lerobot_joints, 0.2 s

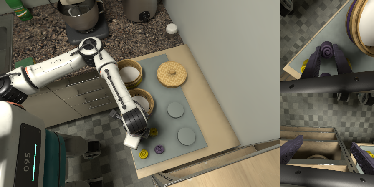R joints 124 59 -94 116 -63 105 -120, 358 -256 199, 0 0 -100, 0 100 0, 128. L joints 91 22 -88 95 91 -92 43, 450 56 33, 0 0 -100, 50 86 0, 32. Torso joints 361. Camera 459 -70 754, 4 41 -91, 98 -18 -3
{"right_j1.pos": 123.7, "right_j2.pos": 58.9, "right_j3.pos": -93.7, "right_j4.pos": 115.8, "right_j5.pos": -62.8, "right_j6.pos": 104.7, "right_j7.pos": -120.1, "right_grip.pos": 100, "left_j1.pos": 91.0, "left_j2.pos": 21.8, "left_j3.pos": -88.4, "left_j4.pos": 95.1, "left_j5.pos": 91.1, "left_j6.pos": -91.9, "left_j7.pos": 43.1, "left_grip.pos": 25, "t1.pos": 360.8}

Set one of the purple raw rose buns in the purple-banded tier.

{"right_j1.pos": 123.7, "right_j2.pos": 58.9, "right_j3.pos": -93.7, "right_j4.pos": 115.9, "right_j5.pos": -62.8, "right_j6.pos": 104.7, "right_j7.pos": -120.0, "right_grip.pos": 100, "left_j1.pos": 92.6, "left_j2.pos": 21.9, "left_j3.pos": -87.0, "left_j4.pos": 94.9, "left_j5.pos": 92.7, "left_j6.pos": -93.8, "left_j7.pos": 42.9, "left_grip.pos": 25, "t1.pos": 360.9}
